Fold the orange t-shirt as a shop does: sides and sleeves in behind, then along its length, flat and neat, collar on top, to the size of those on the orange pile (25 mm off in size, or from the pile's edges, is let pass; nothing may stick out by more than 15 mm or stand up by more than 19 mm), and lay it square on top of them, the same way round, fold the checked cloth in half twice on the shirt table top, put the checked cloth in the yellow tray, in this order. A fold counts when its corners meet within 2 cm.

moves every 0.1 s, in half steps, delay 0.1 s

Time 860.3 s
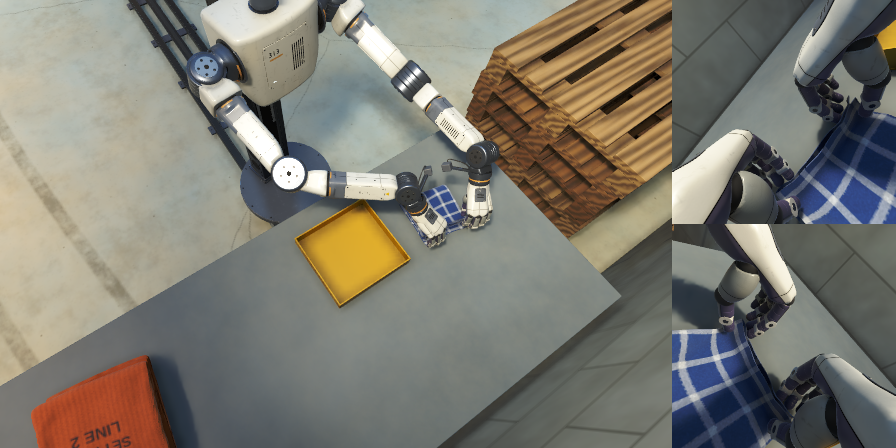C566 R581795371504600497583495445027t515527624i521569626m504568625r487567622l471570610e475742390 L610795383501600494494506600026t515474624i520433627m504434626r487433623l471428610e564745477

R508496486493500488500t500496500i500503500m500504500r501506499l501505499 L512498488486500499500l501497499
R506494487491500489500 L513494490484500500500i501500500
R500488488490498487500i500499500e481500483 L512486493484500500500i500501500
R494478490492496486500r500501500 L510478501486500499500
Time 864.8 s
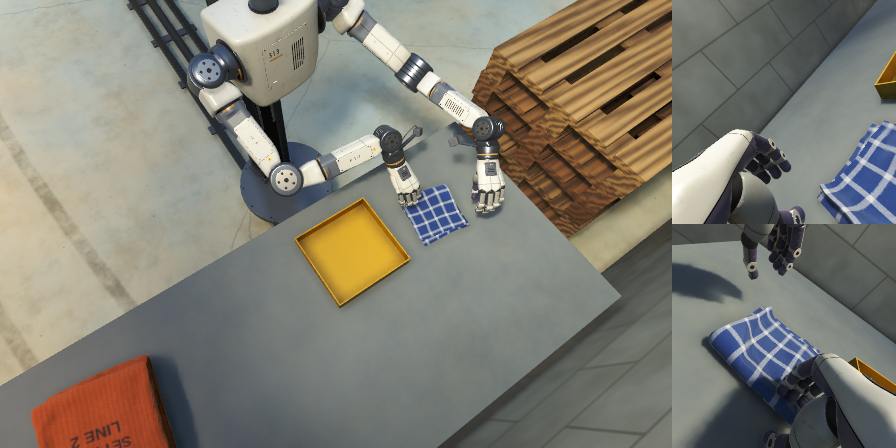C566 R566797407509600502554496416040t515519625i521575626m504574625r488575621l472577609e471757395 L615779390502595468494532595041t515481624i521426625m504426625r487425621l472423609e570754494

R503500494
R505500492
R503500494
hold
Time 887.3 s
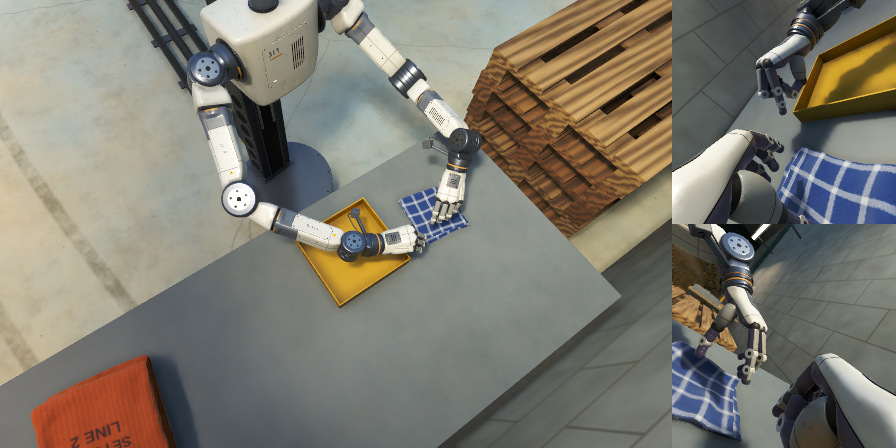C566 R568782360566574512573433513000t521544580i518548625m506544575r490541566l478539560e444748374 L586787388495598481526519594087t519502626i522394624m504406626r487414624l476430609e565759492

Lr500494499l499489495
L498500501502498499500t500489501i500512501m500508500r500508500l500506503
L494500506503494501500t500484501i500515501m500512500r500512500l500510505
L487500510503490501500t500485501i500514500m500512500
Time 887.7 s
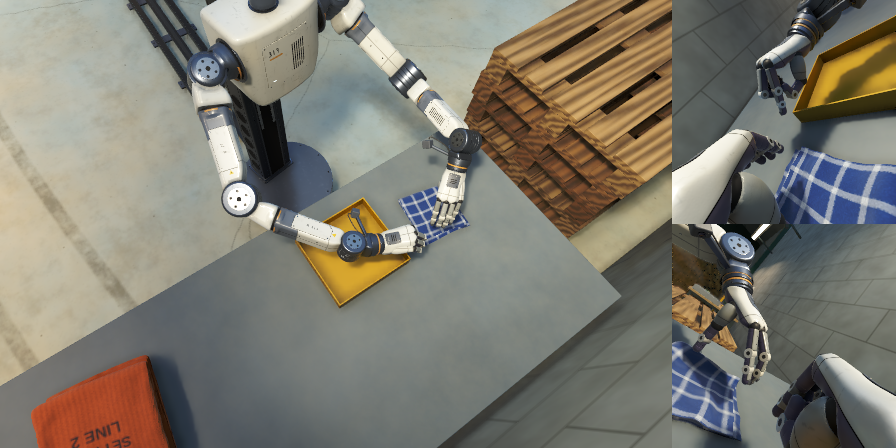C566 R568782360566574512573433513000t521544580i518548625m506544575r490541566l478539560e444748374 L586787388495598482526519595096t515510624i521397625m504396625r488395622l472399604e565759492

L481502516504486502500t500489500i500511500m500512500r500511500l500510502
L474502520506482503500t500487500i500513500m500512500r500512500l500514501
L467504527508476505500t500487500i500513500m500512500r500512500l500513500
L461502528508472505500t500489500i500511500m500512500r500512500l500505500
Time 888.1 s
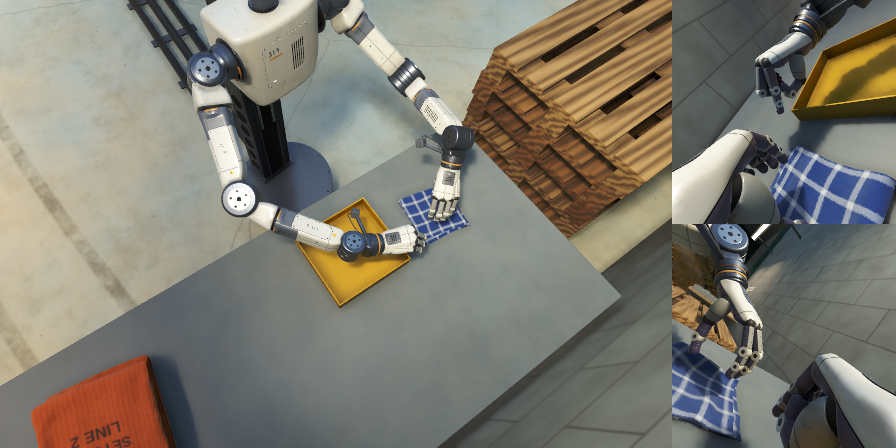C566 R568782360566574512573433513000t521544580i518548625m506544575r490541566l478539560e444748374 L583787391495599484517516597063t515492625i521415625m504412625r488411622l473415609e565762497

L460502531509472504500t500497500i500505500m500505500r500506500l500503500
L460502531509472504500t500498500i500503500m500505500r500505500
L460504531509472504500t500500499m500501500r500504500
L460504531510470506500t500492499i500505500m500503500
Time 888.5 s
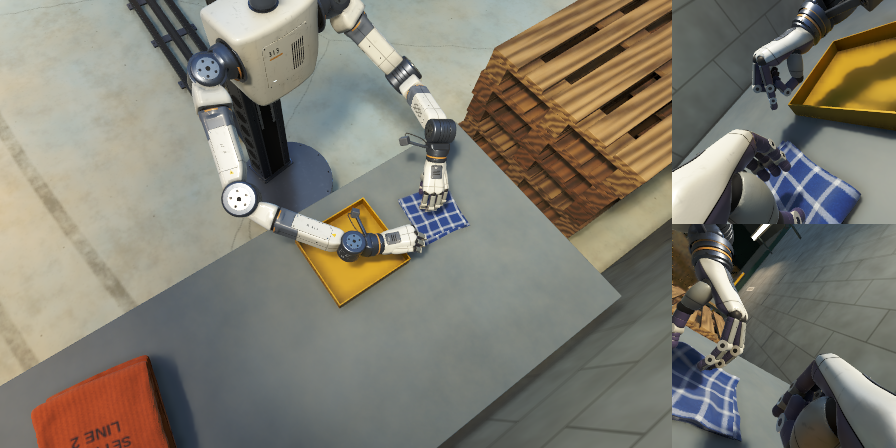C566 R568782360566574512573433513000t521544580i518548625m506544575r490541566l478539560e444748374 L575788397495599489497511599044t515483625i521425625m504422625r488422622l472423609e563767503

L460502531510470506500t500499500i500501500m500501500
L462504530509472504500t500492499i500504499m500503499
L466504525508476505500t500502501i500497500m500501500
L472502519508480505500
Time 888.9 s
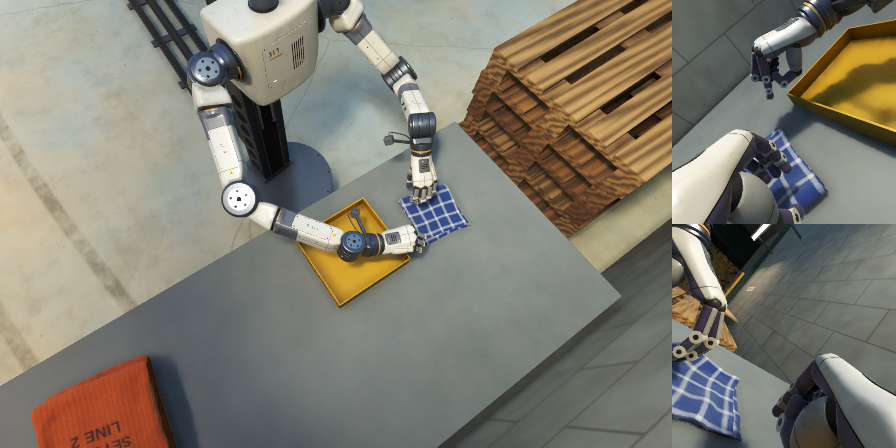C566 R568782360566574512573433513000t521544580i518548625m506544575r490541566l478539560e444748374 L567789404494600494476504597037t515479624i521428625m504425625r488425622l472423609e561771507

L480502514506486503500
L486502511503490501500t500502500
hold
hold
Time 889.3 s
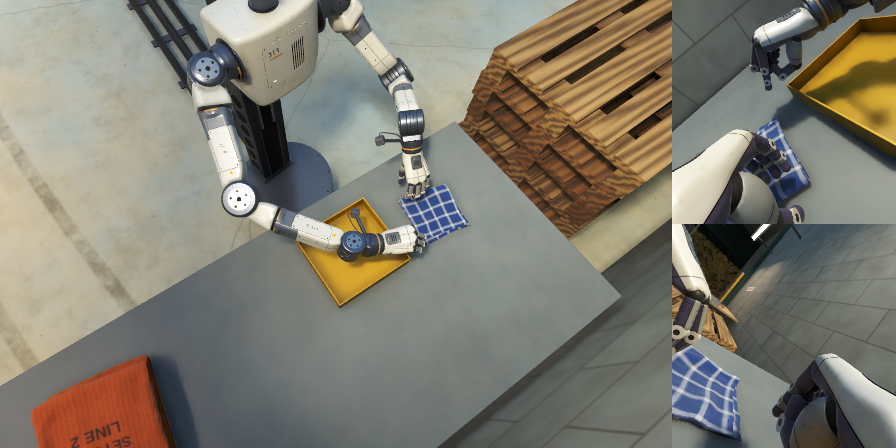C566 R568782360566574512573433513000t521544580i518548625m506544575r490541566l478539560e444748374 L562789407492600497465500594040t515480625i521426625m504425625r488425622l472423609e559773508

hold
hold
hold
L500498500
hold
